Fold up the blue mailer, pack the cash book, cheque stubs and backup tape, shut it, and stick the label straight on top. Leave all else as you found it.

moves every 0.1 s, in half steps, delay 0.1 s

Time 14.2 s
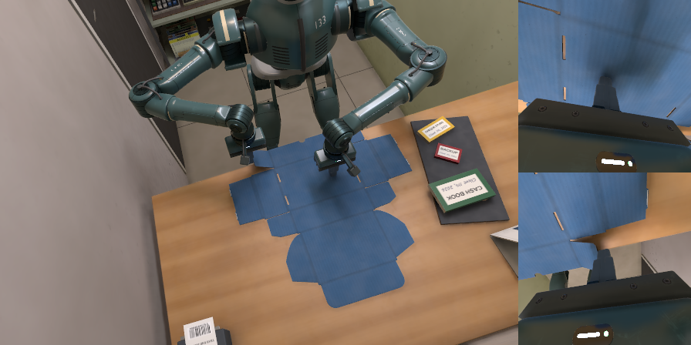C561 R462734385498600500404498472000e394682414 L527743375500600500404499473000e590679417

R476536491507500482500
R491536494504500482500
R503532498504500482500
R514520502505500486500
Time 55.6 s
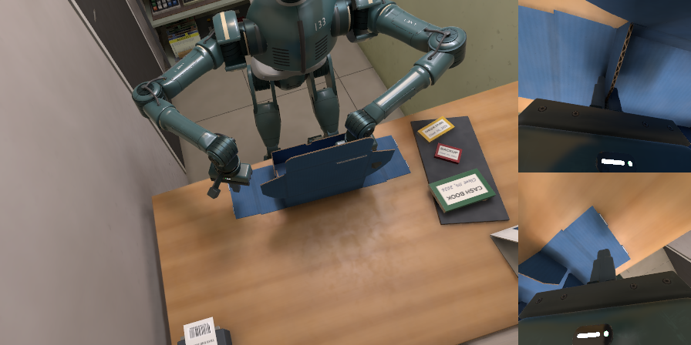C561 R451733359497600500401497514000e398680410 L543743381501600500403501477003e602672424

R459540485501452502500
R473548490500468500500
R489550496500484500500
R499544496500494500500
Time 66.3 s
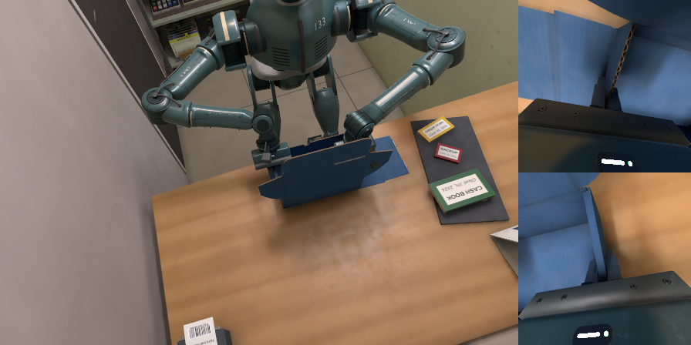C561 R484741365511585448403498477010e405681404 L542743381501600499403500477003e601671424

R496528498501502504505
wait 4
L502494499502500499511
L502478499
R496528498 L504446499501502502500
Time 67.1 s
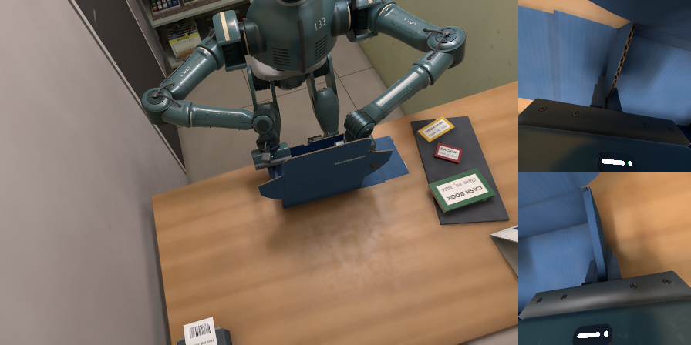C561 R484741365511585448403498477010e405681405 L542743381500600499403500477003e601671424

L507422500501502502500
L520406500
L539410506
L576448516e550474547
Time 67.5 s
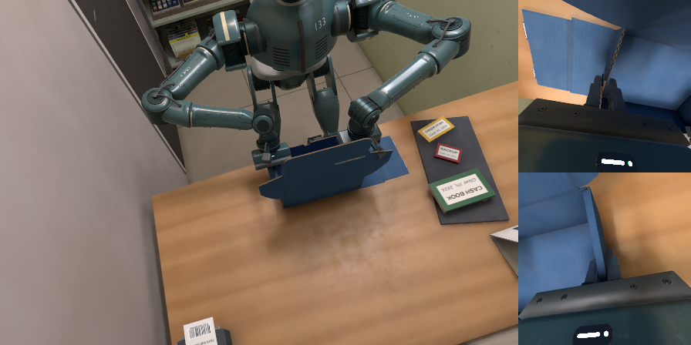C561 R484741365511585448403498477010e405681404 L544728381500600500403500478014e603665427

L607492523
L621526525502500499500
L619544526502500496500
L611556525
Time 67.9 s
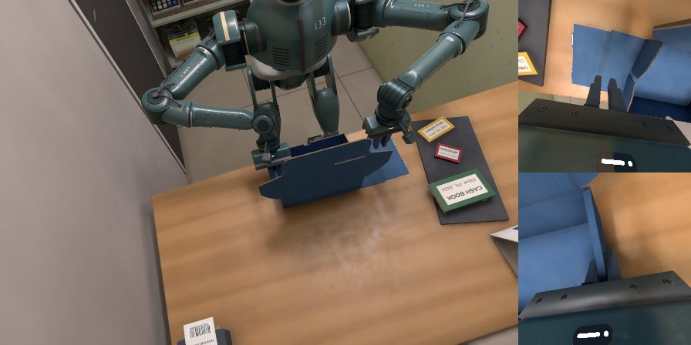C561 R484741365511585448403498477009e405681404 L564723386500600500403500478014e617664440

L601564522501500494500e547528557
L574568515
L540564507
L514558502502500499500
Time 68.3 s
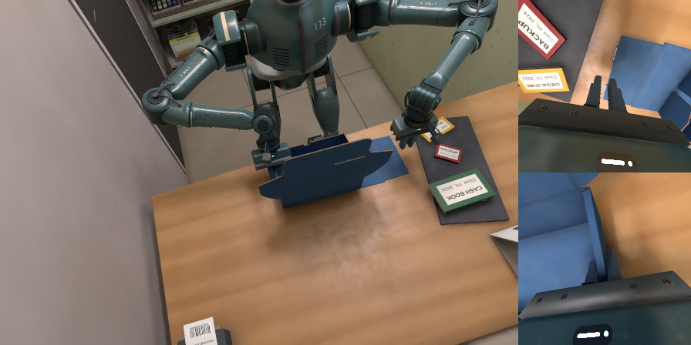C561 R484741365511585448403498477009e405681404 L585735391503600500403503478014e627671451

L502548499
L498528497
hold
hold
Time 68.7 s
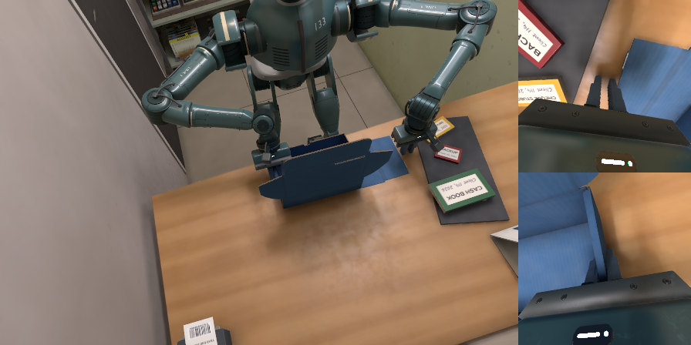C561 R484741365511585448403498477009e406681404 L587744391503600500403503478013e628674451

L486508495502500499487
L476506491
L470506490
L476504491
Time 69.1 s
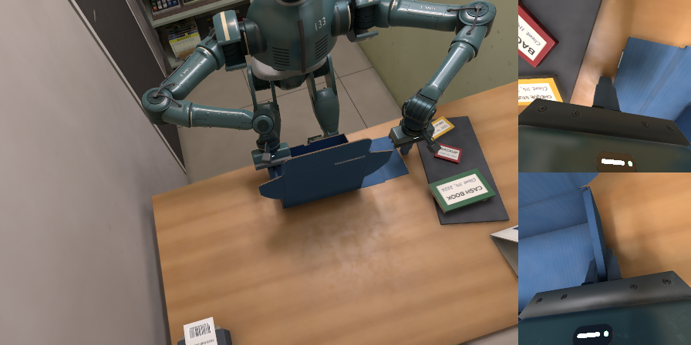C561 R484741365511585448403498477009e405681404 L584744390504600501403504478000e627674449

L484494495
L486480495
L484466495
L480460493499500506500
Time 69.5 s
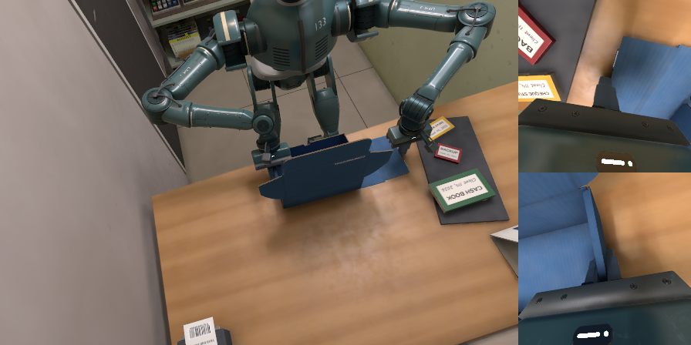C561 R484741365511585448403498477010e405681405 L583742390505600501403505478000e626673448

L474460492498500514500
L468464491494500522500
L466470491493500530500
L460476490492502536500e515504524
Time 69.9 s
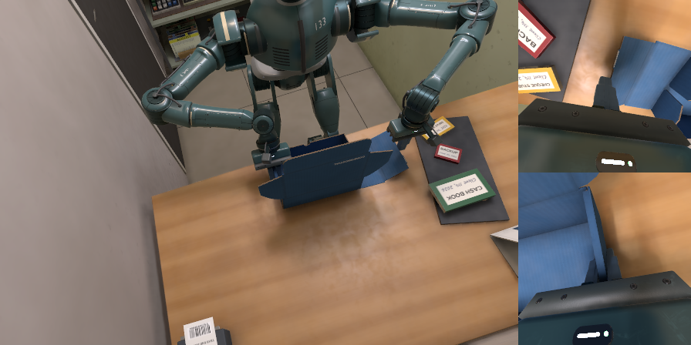C561 R484741365511585448403498477009e405681405 L579733389496600498403495477000e627671449

L460490490491502539500
L457504489493500538500
L454516489495500531500
L456516488495500521500
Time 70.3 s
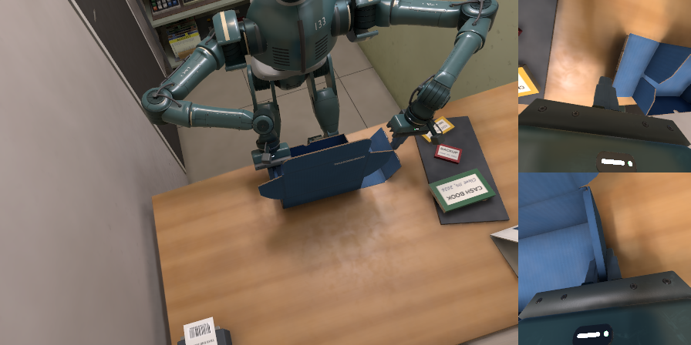C561 R484741365511585448403498477009e405681404 L572731387471595493407470478000e630674454

L466526491500500503500
L480534493504500485500
L489540496507502472500
L499544498508500467500
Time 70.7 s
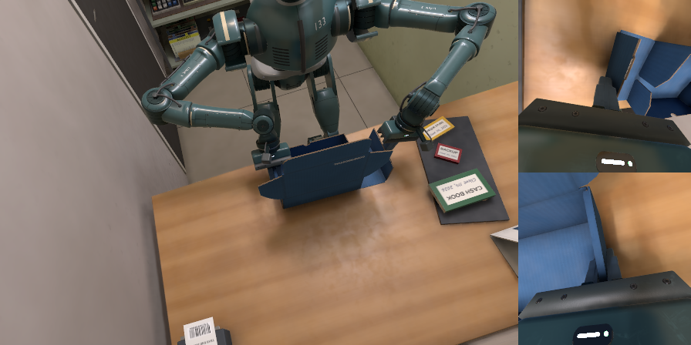C561 R484741365511585448403498477009e405681404 L566736386473596494406472478000e628676450

L503542498508500467500
L503534498506500471500
L492520496505500479500
L481510494503500488500e474490472
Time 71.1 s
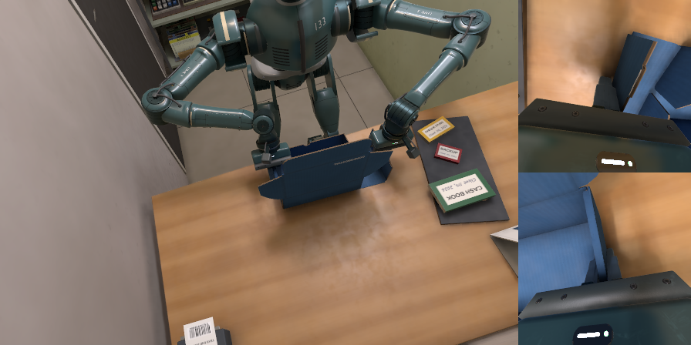C561 R484741365511585448403498477009e405681404 L566744386494600498403494478000e622674441

L482500493500500503500e491492492
L485492494498500517500
L485480494493500528500
L481474494492500533500
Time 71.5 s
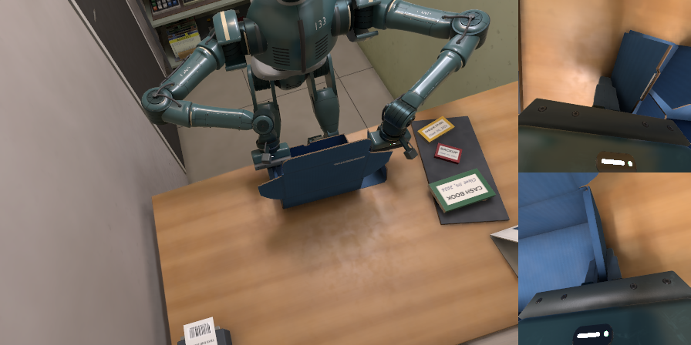C561 R484741365510585448403498477010e405681405 L565743386491600498403491477000e620673440

L477470492492500536500
L471466491493500535500
L464464492492500533500
L457468489493500530500
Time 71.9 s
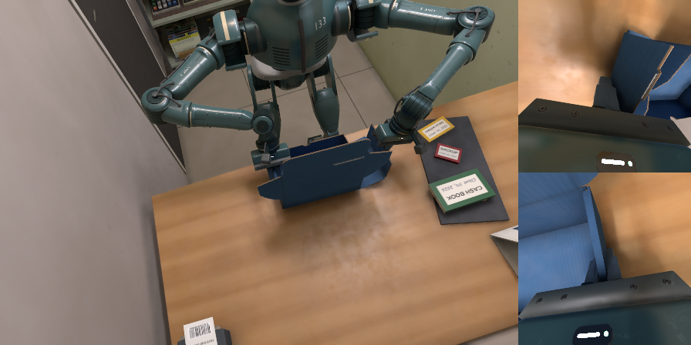C561 R483741365510585448403498477010e405681405 L562736385468595493408468478000e626676447

L453474490495502526500
L462476489497500520500
L478484491
L491494494498500504500
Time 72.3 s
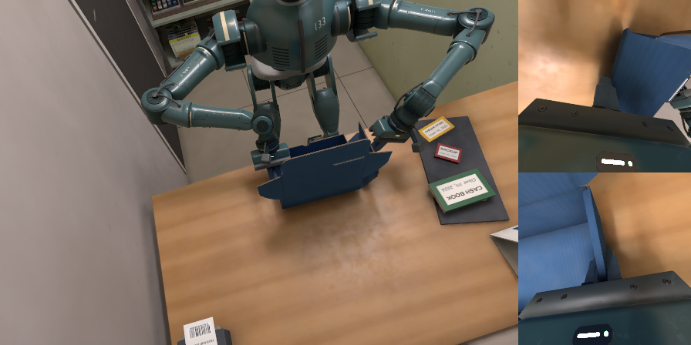C561 R483741365510585448403498477010e405681405 L554730383454588490414452480000e627678448

hold
hold
L490500493500500500540
L482496489500500500540
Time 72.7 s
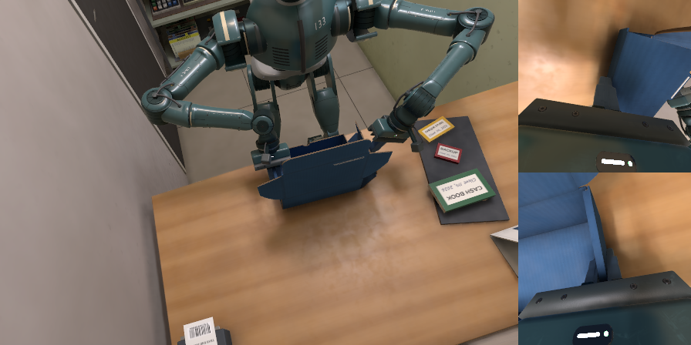C561 R483741365510585448403498477009e405681405 L553730383453588489415452481000e627678448

L484488489500500500540
L491480492500500500540
L477480492502500499535
L456486488e476482471
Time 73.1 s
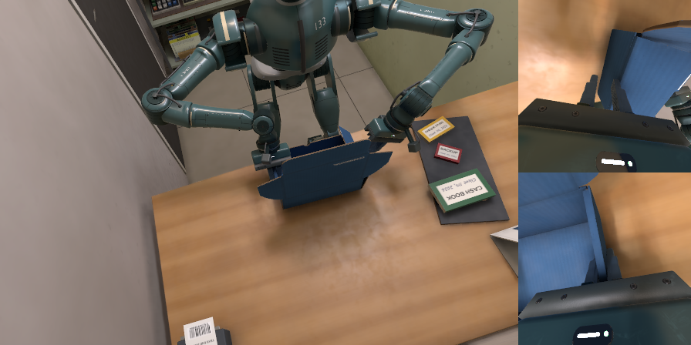C561 R484741365510585448403498477010e405681404 L550727382453588489414452481031e625677446

L448496487500500493500e467478462
L446506485499500486500e457476455
L455518486499498476500e446470451
L466524488498494467500
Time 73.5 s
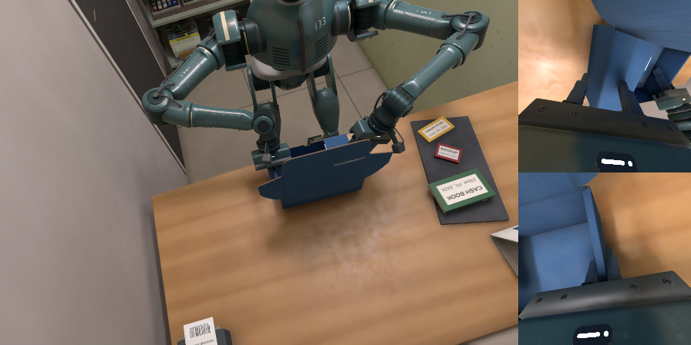C561 R484741365510585448403498478010e406681404 L540725379460591489411459481052e619672438

L480524493493494460500
L491524494489496461500
L492528493484496465500
L492532493481496467500
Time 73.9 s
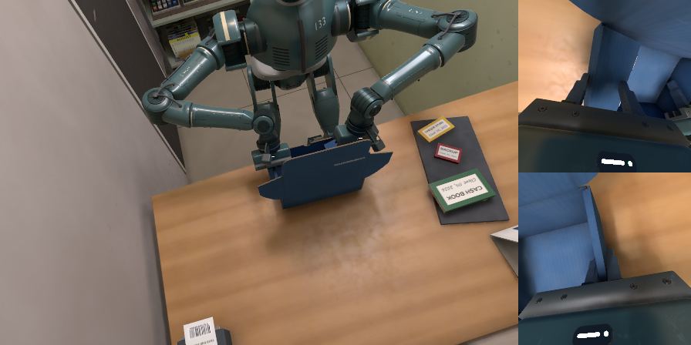C561 R484741365510585448403498478009e406681404 L537729378488598482404484479053e607664430

L497532492477498472500
L504534495472500479500
L516532498467500482500
L528528501466500485500
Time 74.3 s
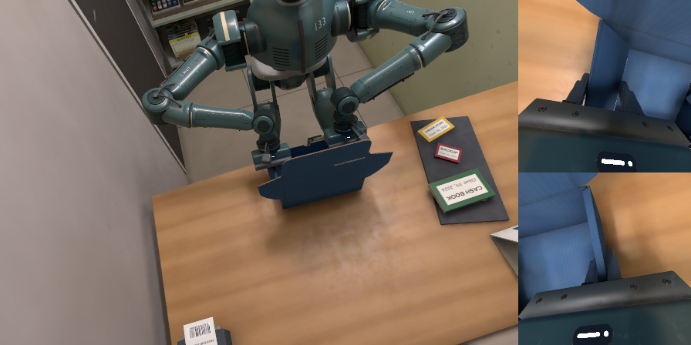C561 R484741365510585448403498478009e406681404 L538734378509593463402500478052e599659427

L538516504476500488500e510490510
L544508505488500487500
L544504505496500488500
L544504505
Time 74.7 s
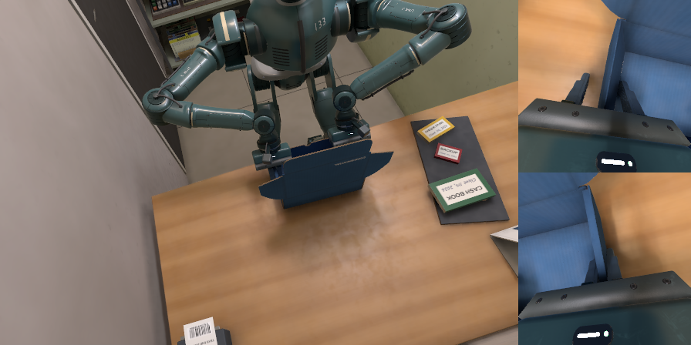C561 R484741365510585449403498477010e406681404 L545737379517585449402506479054e599657428

L542502506
R492526499498500504500 L539502506
L530502503
hold
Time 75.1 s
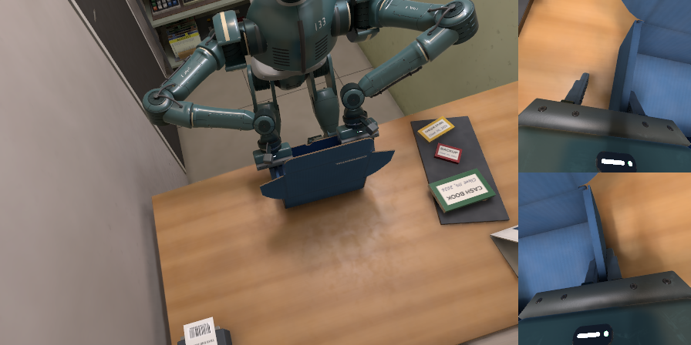C561 R485741365512585449403499477010e406681404 L551738380516585449402506480056e605658431

hold
L523502501
L528502501502496493506
L528502501
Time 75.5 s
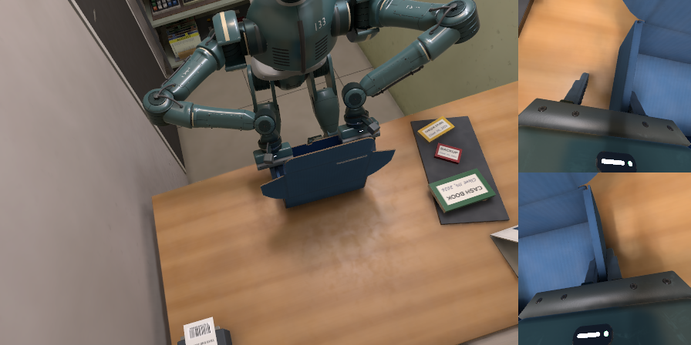C561 R486741365512585449403499476010e407681404 L551738380516585449402506480056e606658432

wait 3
L524504499
hold
hold
L516512498
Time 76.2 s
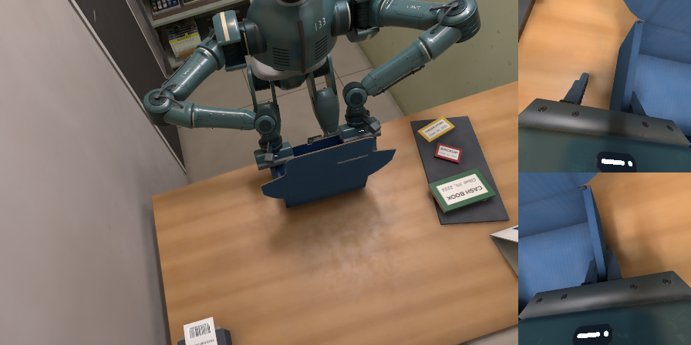C561 R486741366512585449403499476010e407681404 L551737380515585449402506480057e606658432

L508520497
L506528495
L508532497
L510542500502496493500
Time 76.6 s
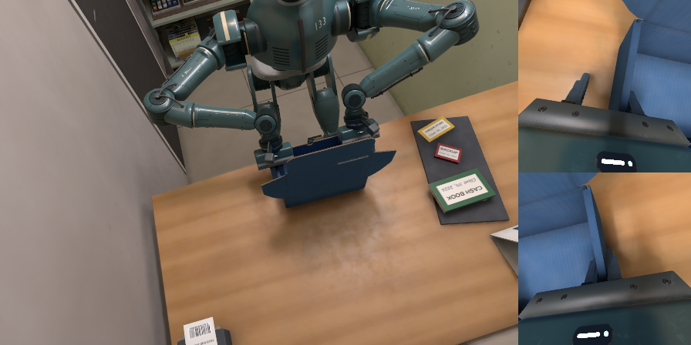C561 R486741366511585449403499477010e407681403 L551739380515585449402506480053e605659431

L512546499
L512542499
L510538497500498490510
L504528495496498491500
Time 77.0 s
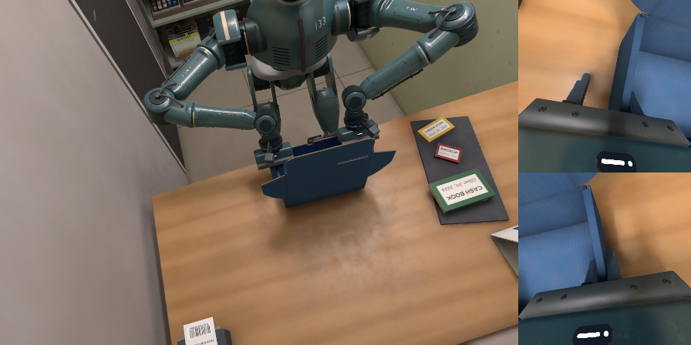C561 R486741366511585449403498477010e407681403 L550741380514586451402504479052e605660431

L493514490495498494497
L484502489
L482492489494498495500
L484494492
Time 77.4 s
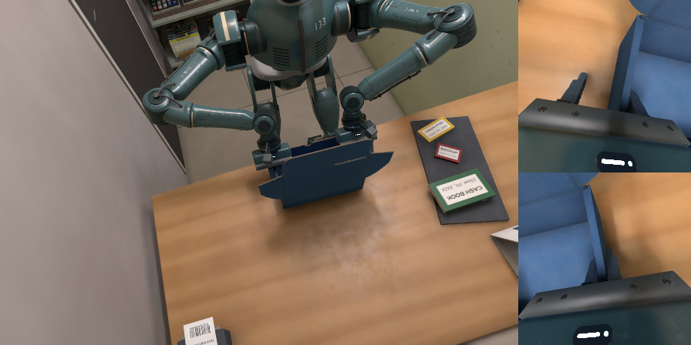C561 R484741365510585449403498477010e406681404 L548740379514586451402504479062e604660430

hold
L499500498500500500500
hold
hold
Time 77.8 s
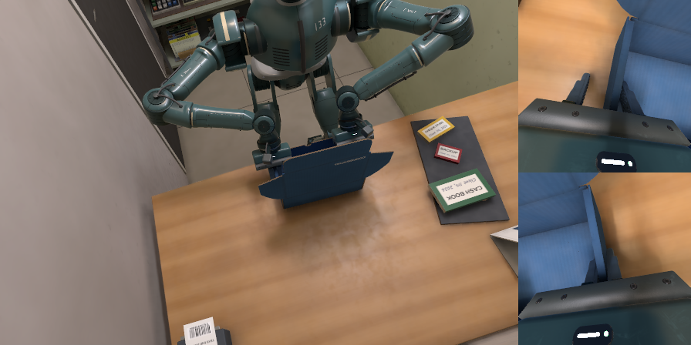C561 R484741365510585449403498477009e406681404 L547739379516584449403505478052e602659428

hold
R495518496498500501500 L496498495500500503500
R496512498499502498500 L492494493499502506500
R496504498 L492490493500502507500
R498498497498504497500 L494490495499502506500e504492505
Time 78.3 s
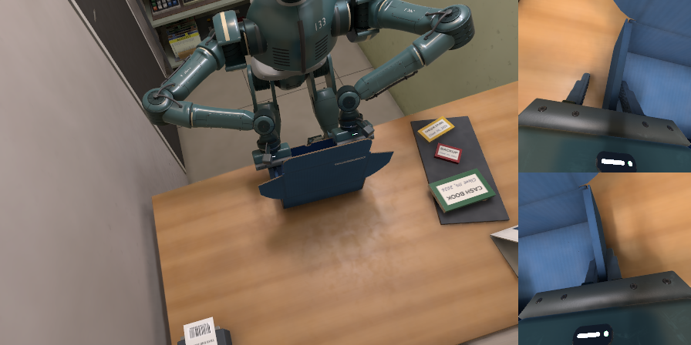C561 R484741365511585449403499477009e406681404 L546738378514585449402503479052e603659429

L495494496498500504500
R500498500499500498500
hold
hold
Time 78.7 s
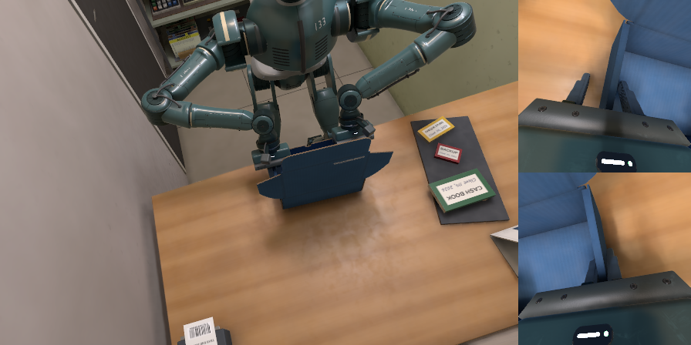C561 R484741365511585448402500479009e405681405 L545737378511585448402500479052e603658430

hold
hold
L501502502
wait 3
R498500501500500500517 L498476504510500503500
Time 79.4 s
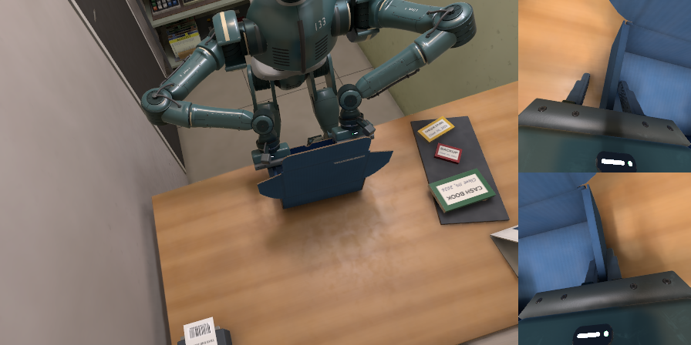C561 R484741365511585448402500479009e405681405 L545737378511585448402500479052e603658430

R500496503503500500500 L495454506520500503500
R498474504511500502500 L494450505522500503500
R498450504521500505500 L495460504522500503500
R498432507529500506500 L501460504525500507500
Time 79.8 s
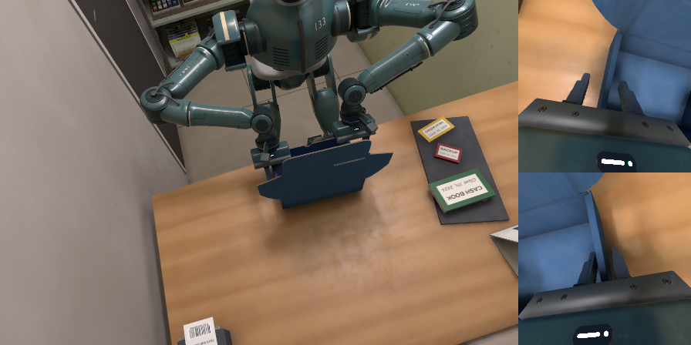C561 R483737365510588453402500479026e405680405 L544729379509591459402501479052e604655432

R493428510533500508500 L507458510528500507500
R474438515533500508500 L526466525529500506500
R449454518533500508500 L548476541528500504500
R425470520532500506500 L561484549526500505500
